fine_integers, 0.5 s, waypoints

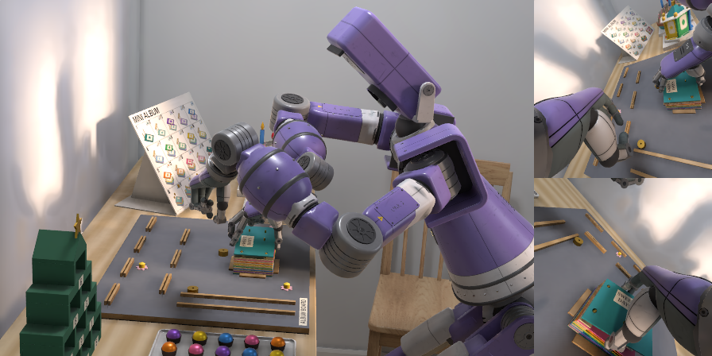R 448 72 77, 8 -20 -98, 100 3 8, 86, tips 15 -2 124, 24 100 126, 7 98 125, -10 43 55. L 533 253 183, -1 0 -100, -58 81 0, 6, tips 17 -32 107, 18 -63 108, 7 -44 74, -10 -40 66. Base. Camera 365 1854 763, 4 -96 -28, -100 -5 6
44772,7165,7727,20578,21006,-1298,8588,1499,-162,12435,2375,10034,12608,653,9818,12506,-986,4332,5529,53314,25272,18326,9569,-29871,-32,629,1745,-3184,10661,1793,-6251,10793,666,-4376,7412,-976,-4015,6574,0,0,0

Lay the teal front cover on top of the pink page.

44732,7051,7070,20812,21184,-805,7109,1459,923,12536,2359,9709,12666,647,8980,12513,-983,4288,5568,53305,25238,18359,9569,-29871,-33,640,1743,-3136,10661,1800,-6255,10784,662,-4394,7360,-981,-4081,6518,-13,-1,0
